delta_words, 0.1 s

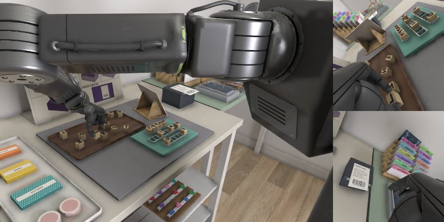R 251 224 963, 0 100 0, -37 0 93, 81, tips 13 -10 103, 18 89 104, 3 90 105, -11 90 102, -24 88 86. L -186 415 673, -1 100 -1, -47 -1 -88, 7, tips 13 -25 104, 13 -52 106, 6 -37 57, -8 -33 52, -17 -34 46. Base. Camera 1275, 4 43 90, 100 -9 0

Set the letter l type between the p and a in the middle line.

R right 0 tipaway 0 L right 39 up 17 away 18 tipnear 6 ccw 12 tipleft 2 close 7t501489496i502511497m500500497r500500498l500500498 B500500500
